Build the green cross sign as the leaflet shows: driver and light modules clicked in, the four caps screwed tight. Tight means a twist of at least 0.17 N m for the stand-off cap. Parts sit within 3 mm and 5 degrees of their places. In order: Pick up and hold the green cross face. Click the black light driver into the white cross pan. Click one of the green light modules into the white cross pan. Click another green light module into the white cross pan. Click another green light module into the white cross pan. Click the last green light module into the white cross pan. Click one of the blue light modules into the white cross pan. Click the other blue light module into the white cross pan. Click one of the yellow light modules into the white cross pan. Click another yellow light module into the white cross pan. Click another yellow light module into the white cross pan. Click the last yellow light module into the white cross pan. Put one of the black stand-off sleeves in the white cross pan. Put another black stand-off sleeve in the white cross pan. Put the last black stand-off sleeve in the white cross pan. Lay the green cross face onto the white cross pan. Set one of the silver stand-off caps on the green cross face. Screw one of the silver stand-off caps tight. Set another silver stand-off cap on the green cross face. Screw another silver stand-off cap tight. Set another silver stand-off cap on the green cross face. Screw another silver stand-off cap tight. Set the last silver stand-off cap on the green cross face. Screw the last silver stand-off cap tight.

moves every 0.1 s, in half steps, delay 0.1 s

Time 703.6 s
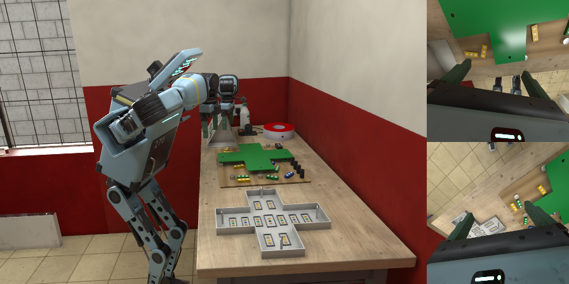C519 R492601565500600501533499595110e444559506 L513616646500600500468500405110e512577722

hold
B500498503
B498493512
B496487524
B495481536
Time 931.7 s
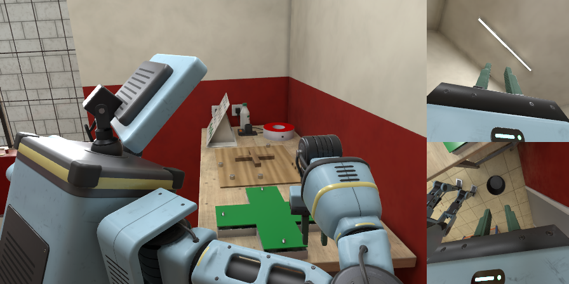C519 R553617400500600500599500487030e548591328 L424542525507402518463481409030e420665481

L457496502513478495500
R500500500 L469496501511482496500
L478496500505488498500
L487498498503494499500
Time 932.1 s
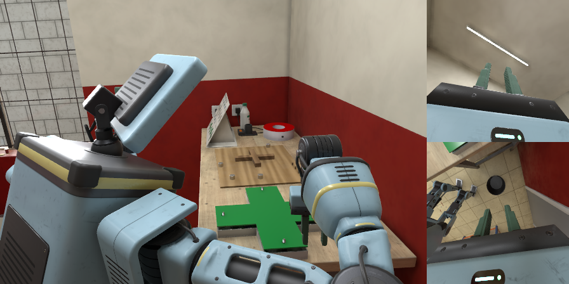C519 R553617400500600500599500487030e548591328 L415541525502401510477490403030e423662482

hold
hold
hold
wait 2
B501502499
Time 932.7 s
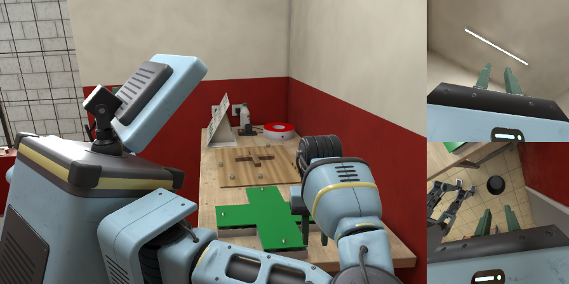C519 R553617400500600500599500487030e548591328 L414541525502400509479491403030e423662482

B504506498
B507510497
B510514496
B512518494
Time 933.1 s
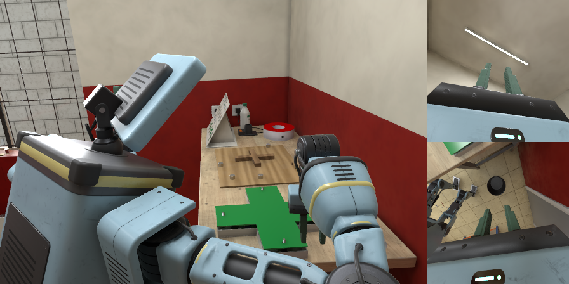C519 R552617403500600500599500486030e546591331 L414541529502400509478491403030e423662487

B514522493
B516525492
B518527491
B520530489
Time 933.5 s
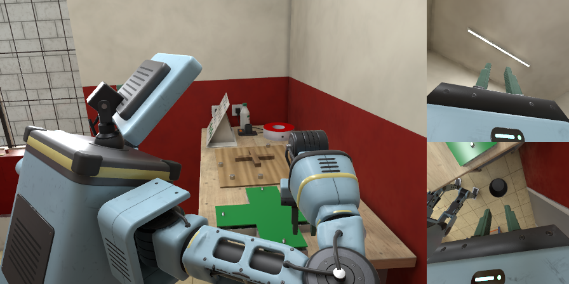C519 R549617412500600500599500484030e542591340 L414541542502400509475491404030e422662499

B522533489
B524535488
B525536488
B525537487
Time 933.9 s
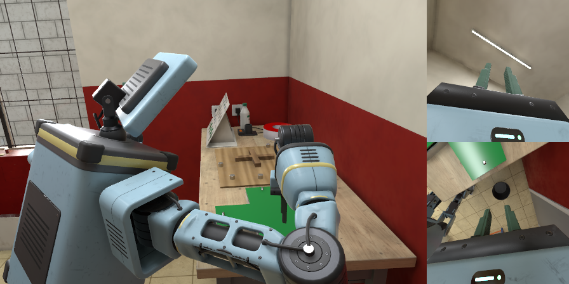C519 R545617425500600500598500480030e535591354 L415541560503400509472491404030e421662516

B525537487
B525538487
B525538488
B525537488
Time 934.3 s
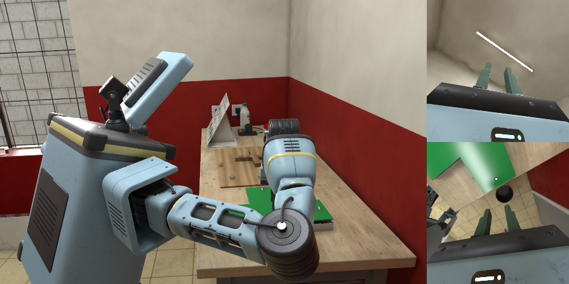C519 R541617439500600500597500476030e528591368 L416541579503400509468491406030e421662535

B524536488
B523534488
B522532489
B521530490
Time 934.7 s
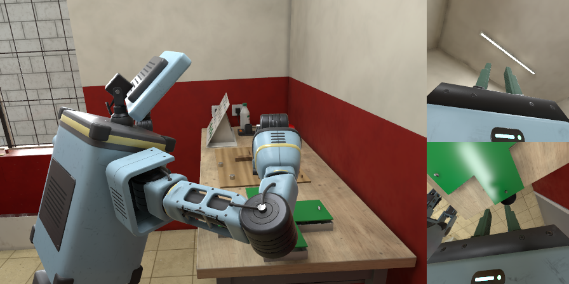C519 R538617453500600500596500473030e523591382 L418541597503400509465491407030e421662553

B518528491
B516524492
B514521493
B512517494
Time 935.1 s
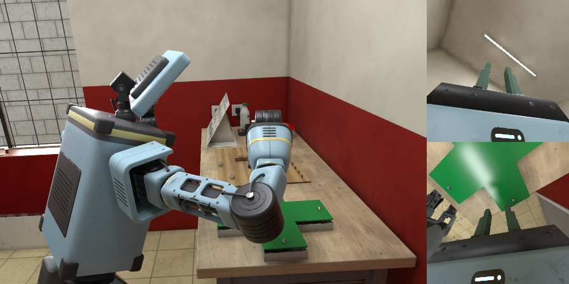C519 R536617463500600500596500471030e519591392 L420541610503400509463491408030e422662565

B509514495
B507510496
B504506498
hold
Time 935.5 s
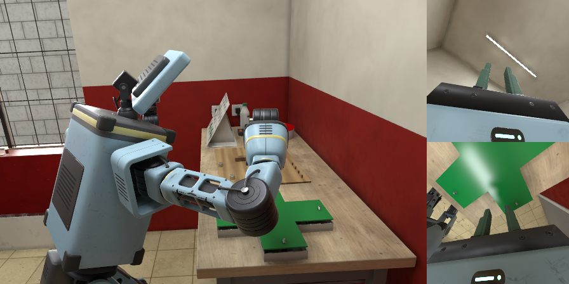C519 R536617467500600500595500469030e518591397 L421541615504400509462491408030e422662571

B501502500
B502506498
B504510497
B506514496
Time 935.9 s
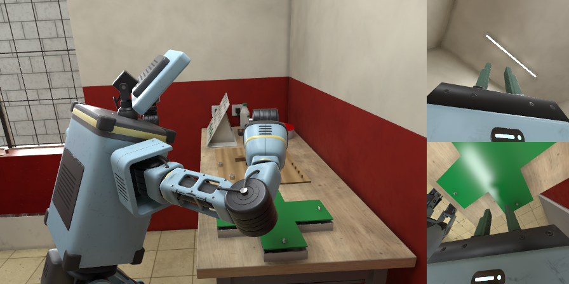C519 R535617468500600500595500469030e517591398 L421541616504400508461491408030e422662573

B508518495
B510521494
B511524493
B512527492
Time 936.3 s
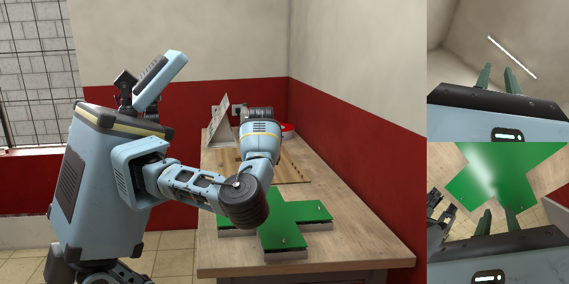C519 R532617475500600500595500467030e513591406 L421541626504400508460491409030e421662582

B513530491
B515532490
B516534490
B516535490
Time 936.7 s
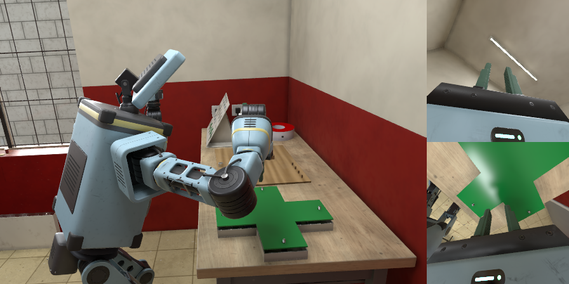C519 R528617486500600500594500465030e507591418 L422541640504400508457491410030e421662596

B516536489
B517537489
B518538489
B518539489
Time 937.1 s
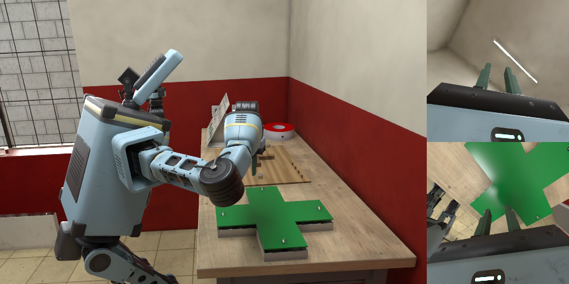C519 R524617500500600500592500462030e501591432 L423541657504400508454491412030e420662613

B517539488
B517538488
B517536489
B516535490
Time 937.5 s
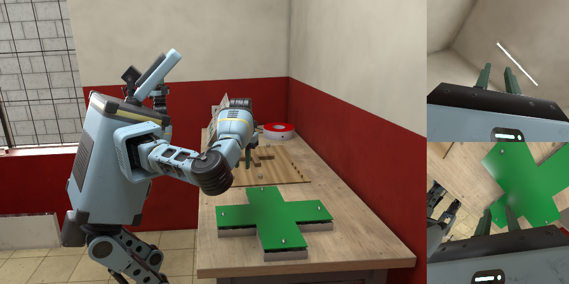C519 R520617513500600500591500458030e495591446 L424541674504400508451491413030e420662630

B515534490
B514532491
B513529491
B512526492
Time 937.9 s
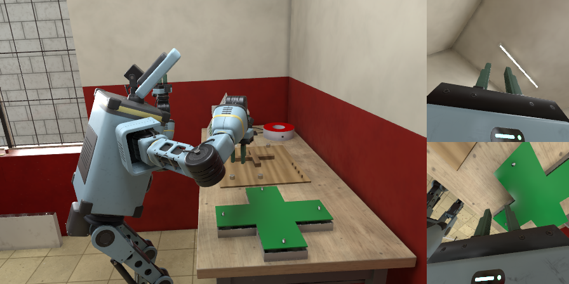C519 R517617525500600500590500456030e490591458 L426541689505400508449491415030e421662645

B511524493
B509521494
B508517495
B506513496
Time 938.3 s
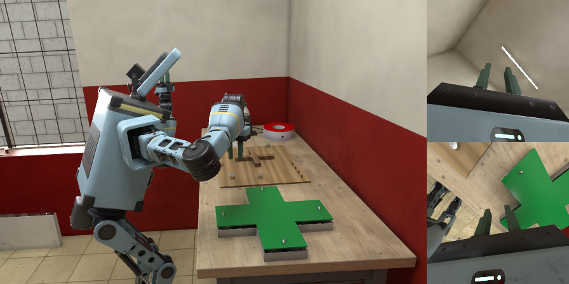C519 R516617533500600500589500454030e487591467 L428541698505400508447491416030e421662654

B505510497
B503506498
hold
hold
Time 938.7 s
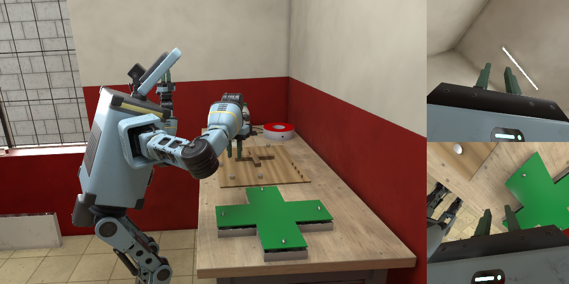C519 R515617536500600500589500454030e486591469 L428541701505400508446491416030e422662657

hold
hold
hold
R507510511
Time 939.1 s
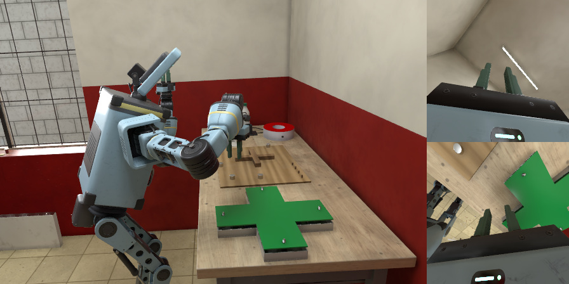C519 R515617535500600500589500454030e486591469 L428541701505400508446491416030e422662657

R516522522500498500503
R527536537500496500500
R534548549500494500506
R542554562500492500500
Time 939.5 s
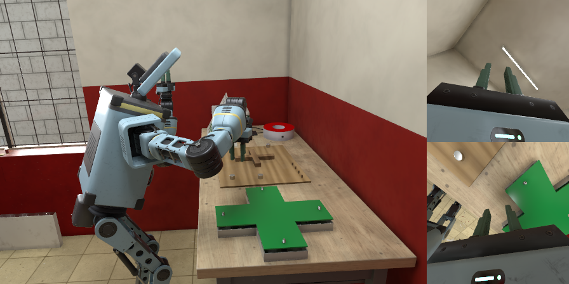C519 R520625542500600500590500456037e492592474 L428541701505400508446491416030e422662657

R548554571500492500500
R551552575500492500500
R553548577500490498500
R555538581500490498500e547510575
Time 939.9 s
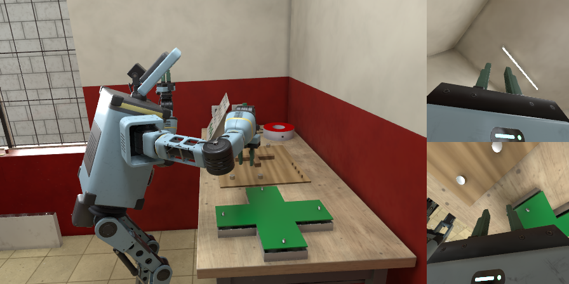C519 R531636558500600500593500462037e503596488 L428541701505400508446491416030e422662657

R557532582502490500503
R553530577502492498500
R544536566500492498500
R536536550500494498500
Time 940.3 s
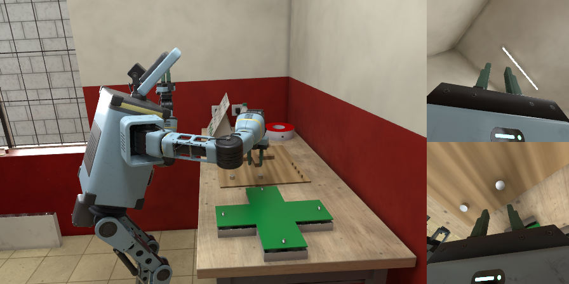C519 R542643575500600500595500468040e511599505 L428541701505400508446491416030e422662657

R525538532
R512536517
R503530506500498500500
R500518500
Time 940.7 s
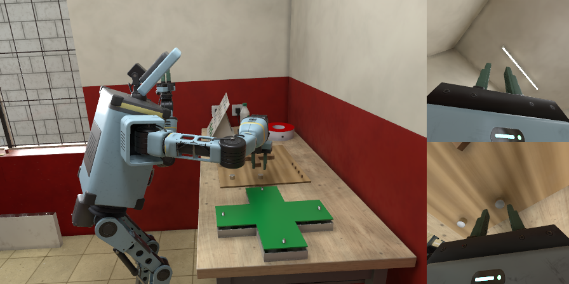C519 R545651580500600500595500470040e512602510 L428541701505400508446491416030e422662657

hold
hold
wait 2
R504506500
R506514499
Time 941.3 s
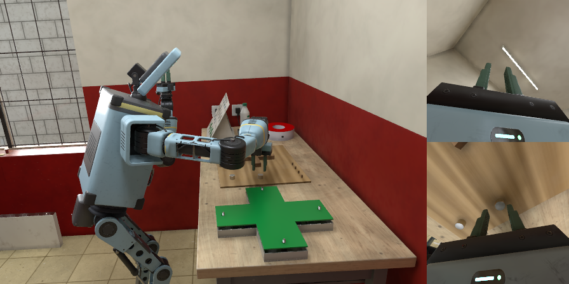C519 R545652579500600500595500470040e512603510 L428541701505400508446491416030e422662657

R506526499
R506534499
R502534500
R500526500
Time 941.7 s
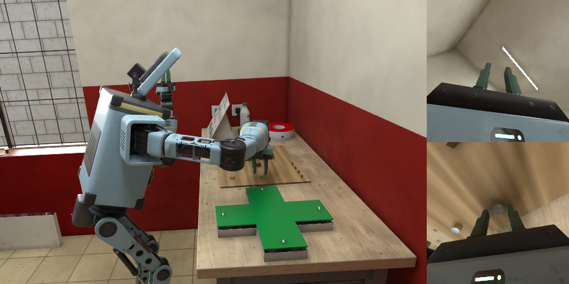C519 R547658579500600500595500470040e512605510 L428541701505400508446491416030e422662657

R500514500
hold
hold
R500500500500500500460
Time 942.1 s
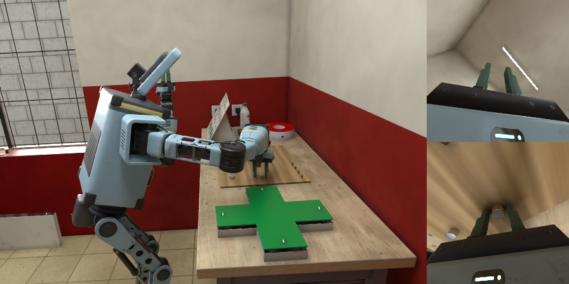C519 R547660579500600500595500470040e512606510 L428541701505400508446491416030e422662657

hold
hold
hold
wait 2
R500482500
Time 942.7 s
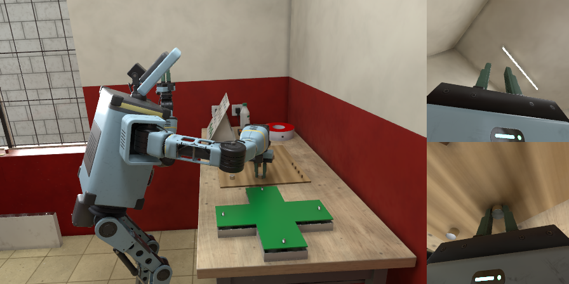C519 R547660579500600500595500470024e512606510 L428541701505400508446491416030e422662657

R500460500
R500436500
R500422496
R499418484500496500500e499460488
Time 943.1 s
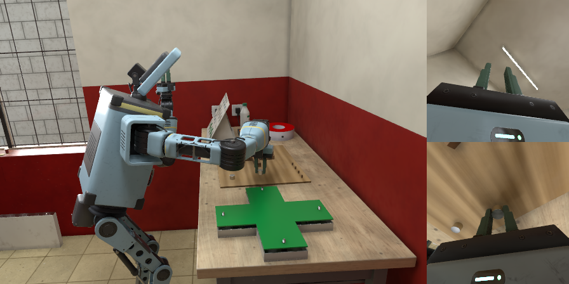C519 R547650579500600500595500470024e512601510 L428541701505400508446491416030e422662657

R499426468500490500500
R499446442500482500500
R501468422500476500500
R501486404500470502500
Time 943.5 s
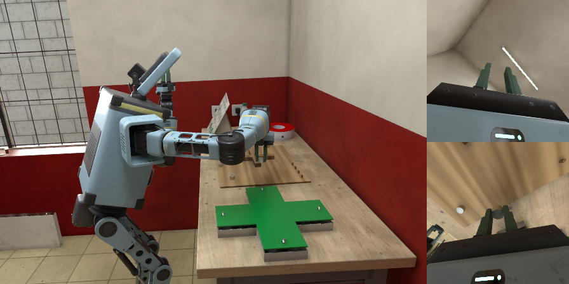C519 R547637570501600500598499480024e509596501 L428541701505400508446491416030e422662657

R500496394500466502500
R500502390500466500500
R500500390500466500500
R500500390498466500500
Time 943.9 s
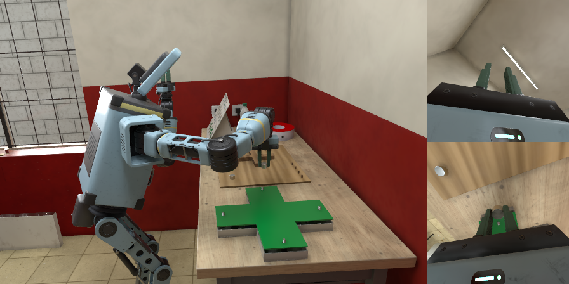C519 R547636547501600501600499504024e500596484 L428541701505400508446491416030e422662657

R500500390498466502500
R500500392500466502500
R500500392500464500500
R500500390500464500500
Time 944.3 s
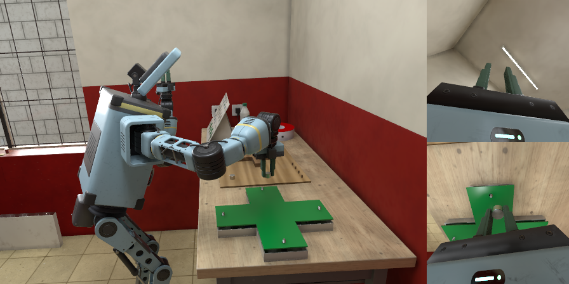C519 R547635523500600501595500530024e489595471 L428541701505400508446491416030e422662657

R500500390500466500500
R500500390500466500500
R500500390498464500500
R500500392498464500500
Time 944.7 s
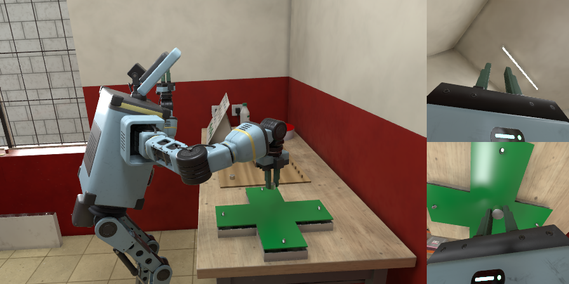C519 R548636499500600501585499553024e478594463 L428541701505400508446491416030e422662657

R500500392500466500500
R500500392500466500500
R500500392500464500500
R500500392498464500500
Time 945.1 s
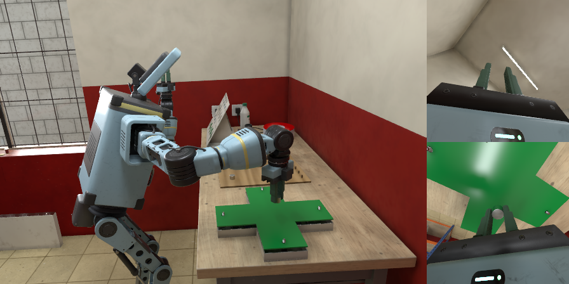C519 R548636475500600501568499573024e472592460 L428541701505400508446491416030e422662657

R500500394498466500500
R501506406500470500500
R501512424500476500500
R501514448498482500500
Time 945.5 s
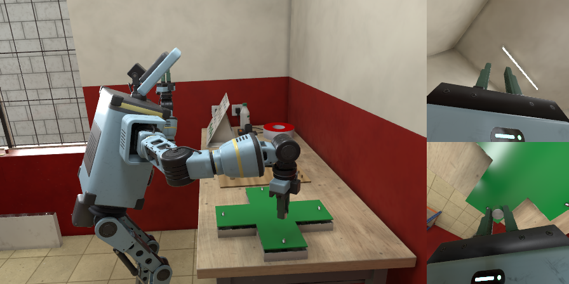C519 R548636453500600501549499587024e472592460 L428541701505400508446491416030e422662657

R501512470498488500500
R499508486
hold
R500500500
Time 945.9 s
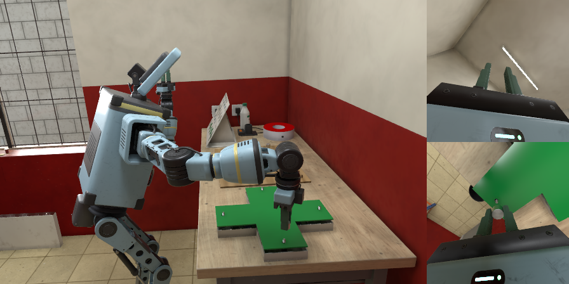C519 R548639447500600500542500591024e472592460 L428541701505400508446491416030e422662657

hold
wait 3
R494516501
R488534501
R490536501
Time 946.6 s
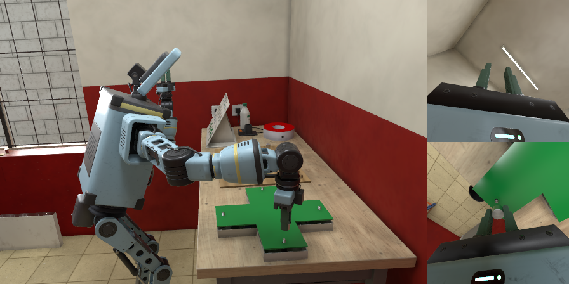C519 R547641447500600500543500590024e471592459 L428541701505400508446491416030e422662657

R496530502
R502522500
R504516498
R504512498
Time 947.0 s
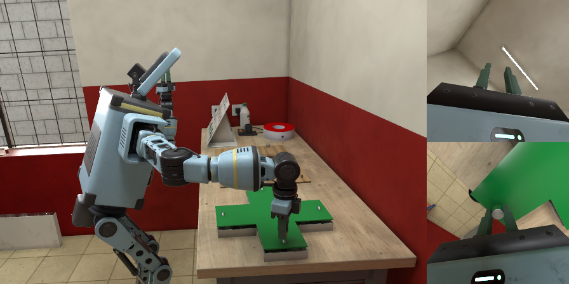C519 R547647447500600500543500590024e470592459 L428541701505400508446491416030e422662657

R502510498
R502506498
R504504498
R502508500
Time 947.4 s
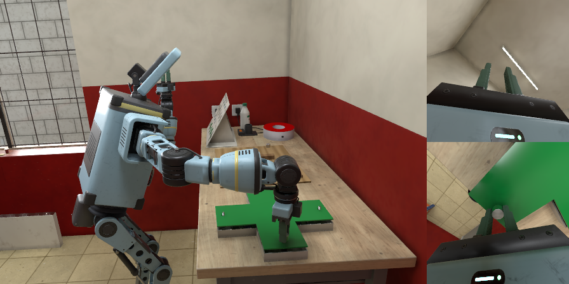C519 R547649447500600500543500590024e471593459 L428541701505400508446491416030e422662657

R498510500
R498508500
hold
hold
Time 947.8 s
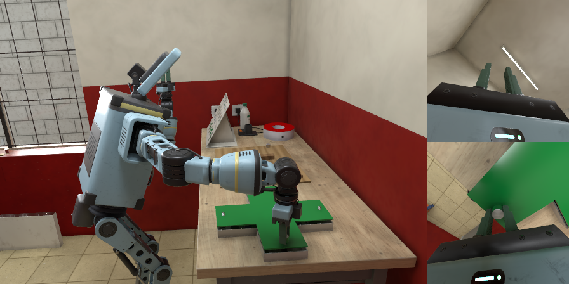C519 R547650447500600500543500590024e471592459 L428541701505400508446491416030e422662657

R500502500500544500500
R500502500500588500500
R500504500500606500500
R500504500500608500500
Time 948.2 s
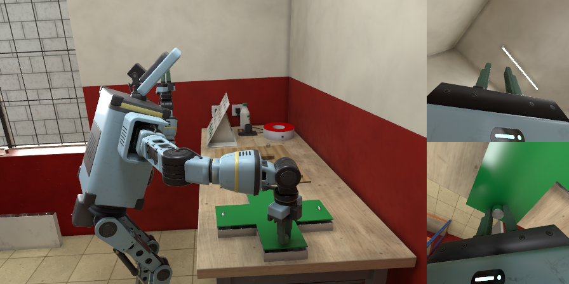C519 R547650447500600500582499558024e471592459 L428541701505400508446491416030e422662657

R500504500500608500500
R500504500500608500500
R500504500500608500500
R500504500500608500500
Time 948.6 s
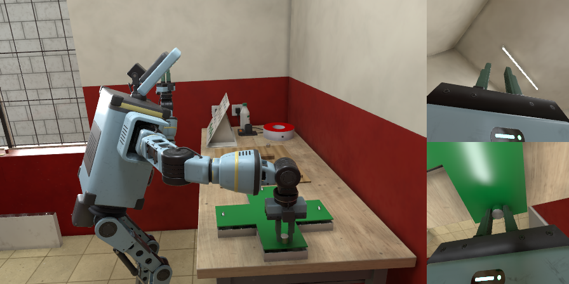C519 R547650447501600500598499481024e471592459 L428541701505400508446491416030e422662657

R500504500500608500500
R500504500500608500500e502506498
R500504500500608500500 Le500500500
R500504500500606500500
